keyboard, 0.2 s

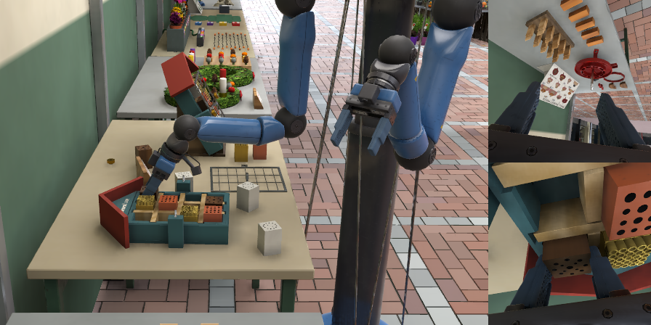R -260 716 1595, -50 87 0, 1 0 -100, 48. L 230 391 1123, -43 71 -56, 79 0 -61, 72. Base. Camera 797, 1 36 93, 100 -2 0

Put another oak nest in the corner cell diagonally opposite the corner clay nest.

R> f1 z15
